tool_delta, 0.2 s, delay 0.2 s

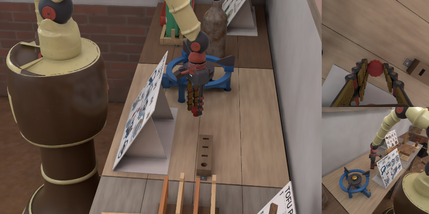R 123 1051 1602, 1 100 0, 45 -1 -89, 35. Base. Camera 1130, -1 55 84, 100 1 0

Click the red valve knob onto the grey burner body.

R500477406501499500465 B500500500
